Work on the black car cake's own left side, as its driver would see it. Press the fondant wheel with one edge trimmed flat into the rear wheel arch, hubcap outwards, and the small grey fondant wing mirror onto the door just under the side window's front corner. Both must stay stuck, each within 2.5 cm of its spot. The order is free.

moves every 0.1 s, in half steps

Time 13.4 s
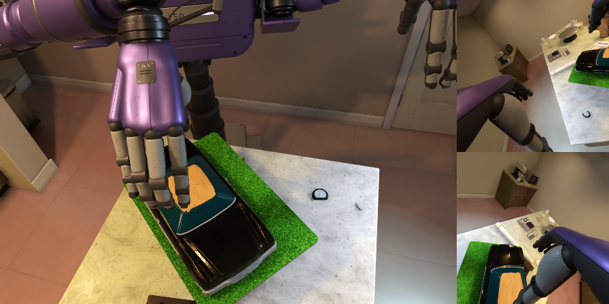C549 R462637371500600500503500400168t526482716i537682718m507683719r478684713l451681680e354600453 L595620424500600500497500600168t526519716i537317718m507317719r478316713l451319680e648620540

R499498504 L500498503
Li499500500m500503500
Li497500500m500534497r500518502l500504502
L499498504i493500499m501575473r501572489l503539511
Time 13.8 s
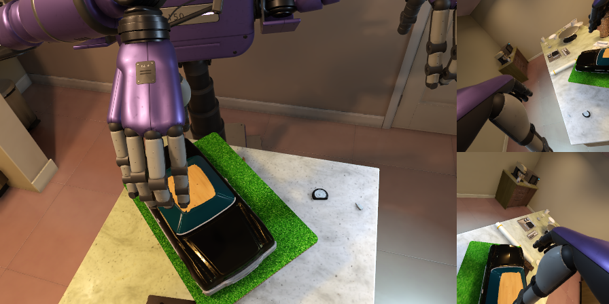C549 R462637371500600500503500400168t526482716i537682718m507683719r478684713l451681680e353600453 L595620424500600500497500600164t526519716i535318718m507338718r478327714l451322682e648620540

Li491500499m503594433r503603448l510593492
Lm503568425r504588407l513606444
Lm503530447r503541419l507566419
Lr502508457l504519435
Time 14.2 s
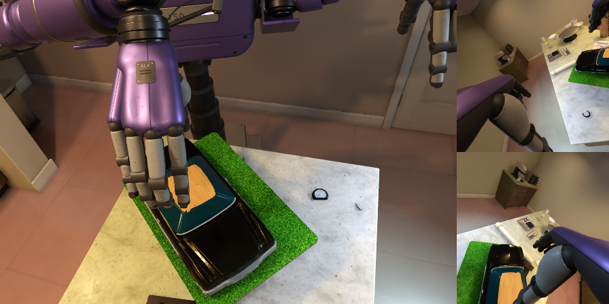C549 R462637371500600500503500400168t526482716i537682718m507683719r478684713l451681680e354600453 L595620425500600500497500600122t526519716i527318717m510423639r482430622l462434620e648620540

Lm501502489l500499477
Lm500500492r501500497l501500496
Lr500499498l501500497
hold
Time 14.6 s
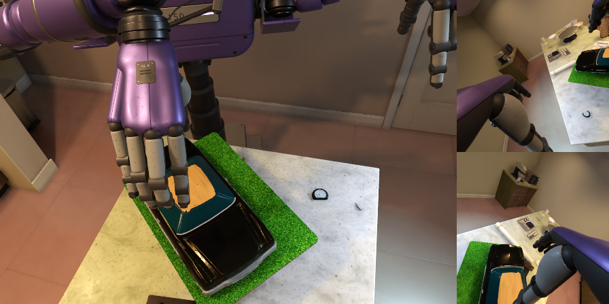C549 R462637371500600500503500400168t526482716i537682718m507683719r478684713l451681680e353600453 L595620424500600500497500600122t526519716i527318717m511424630r483430617l463432607e648620540

Lt500496501i500511502l500499496
L499500501500496500500t500488501i500519502l500499498
L497506500500492500500t500489501i500517501
L494512497500484500500t500487500i500513500
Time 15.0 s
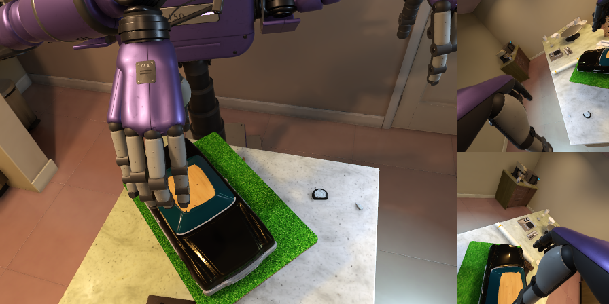C549 R462637371500600500503500400168t526482716i537682718m507683719r478684713l451681680e353600453 L595621424500600500492500600101t527507717i527337719m511424630r483430616l463431605e648620540

L491516495500476500500t499488500i499513500
L488520492500472500500t499487500i499514500
L487524491500468500500t500487500i500513500
L487526491500466500500t500488500i500513500
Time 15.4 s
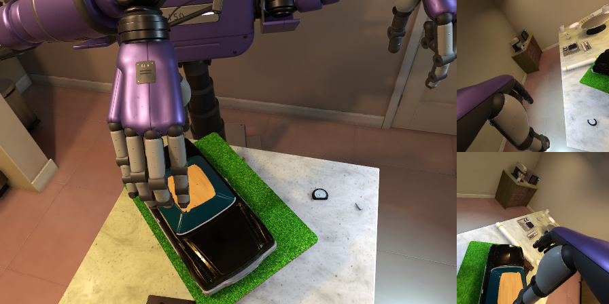C549 R462637371500600500503500400168t526482716i537682718m507683719r478684713l451681680e354600453 L593626421499600500469500595077t526491718i526353719m511424630r483430616l463431605e647619537

L488524489500468500500t500488500i500513500
L488524489501468499500t500489500i500512500e479478455
L487526491501468499500t500489500i500512495e476474456
L487524491501468499500t500489500i500512488
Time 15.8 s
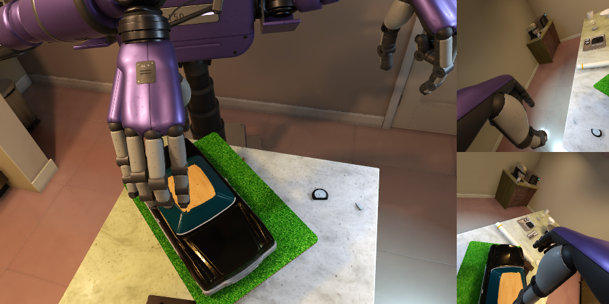C549 R462637371500600500503500400168t526482716i537682718m507683719r478684713l451681680e354600453 L590633419499600499445500584054t526477718i526370716m511424630r483430616l463431605e645616533

L488524492501466499500t500490500i502512481
L487524491501466501500t500490497i502511484
L488526489503468500500t500490491i502510491e469470449
L488526489503468500500t501490485i501511497e465456456
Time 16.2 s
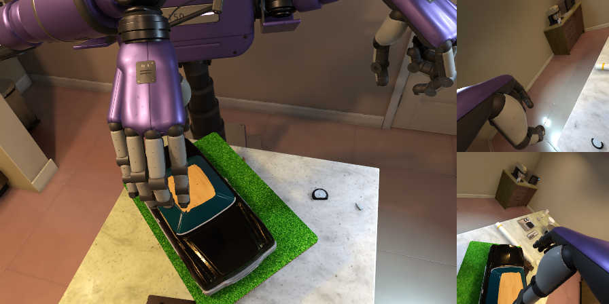C549 R463637371500600500503500400168t526482716i537682718m507683719r478684713l451681680e353600453 L588639416498600499425499566033t527464712i529384698m511424630r483430616l463431604e641612526

L487526491501468499500t502490483i501506500e462452459
L487534491501468499500t502488487i501506500e460458455
L488544489500468500500t502490493e460462455
L490558490501468501500t501492497e458458458
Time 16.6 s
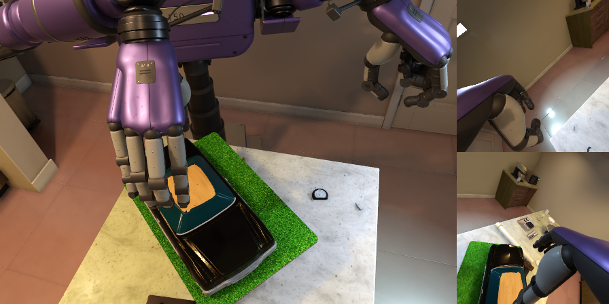C549 R462637370500600500503500400168t526482716i537682718m507683719r478684713l451681680e353600453 L585648413497600498410498544017t529450696i530391698m511424630r483430616l463431604e635603522

L488568492503468500500t501495499e453456456
L487572491501466501500t500496500e450456454
L488574489500466500500t500496500e451472444
L490576490500468500500t500495499i500502499r500500499e457494432
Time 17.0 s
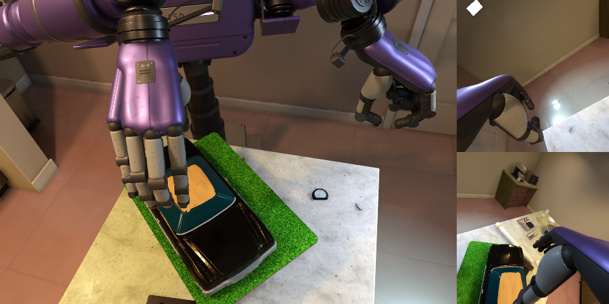C549 R462637371500600500503500400168t526482716i537682718m507683719r478684713l451681680e354600453 L583665410497600498402498518011t529445696i530391698m511424630r483430616l463431604e628595516

L490580490501468501500t500494499i500504498m500500496r500500496l501500497e458510425
L490580490501468501500t500501500i500502499m500499500r500500499l501500500e458516425
L488580492503468503500t500500499i500503499m500500499r500500499l500500499e459524424
L488578489501468501500t500502501i500499501m500500503r500500502l500500502e459526424
